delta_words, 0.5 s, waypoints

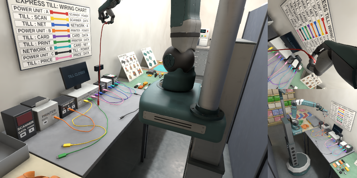R -153 -3 1025, 10 90 42, -91 -8 41, 0, tips 18 35 106, 19 55 108, 7 46 62. Base. Camera 1343, 2 36 93, 100 -5 0

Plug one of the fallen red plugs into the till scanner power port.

R right 92 down 74 away 8 cw 4 tipright 6 close 1t501513494i502486490m500500500 B500500500
